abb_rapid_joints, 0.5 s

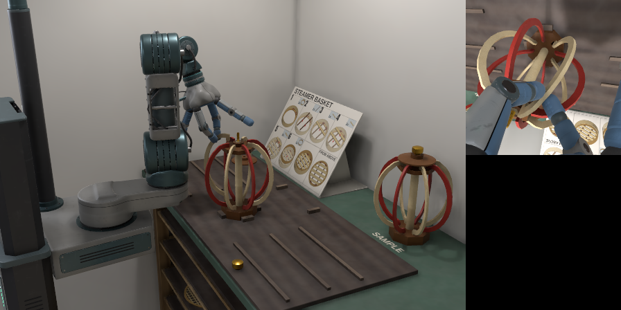R joints 12 -82 -17 123 73 72 -39, 412 53 248, 22 -27 -94, 77 63 0, 3, tips 0 -10 158, 115 0 145, 0 11 158, -119 0 143. Torso joints 572. Base. Camera -287 -1317 753, 45 82 -35, 87 -49 -2
MoveAbsJ [11.9,-82.2,-16.9,123.3,72.6,71.8,-39.1], vmax, fine, tool0;
g_MoveTo 2.6;
Set_thumb [0.0,-10.4,158.0];
Set_index [115.1,0.0,145.3];
Set_middle [0.0,11.2,157.9];
Set_ring [-118.6,0.0,143.0];
Set_torso [571.5];
Set_base [0.0,0.0,0.0];

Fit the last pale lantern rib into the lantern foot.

MoveAbsJ [11.1,-83.8,-16.8,124.8,74.4,70.5,-38.4], vmax, fine, tool0;
g_MoveTo 0.0;
Set_thumb [0.0,-8.1,156.9];
Set_index [114.9,0.0,145.6];
Set_middle [0.0,7.3,155.9];
Set_ring [-118.7,0.0,142.6];
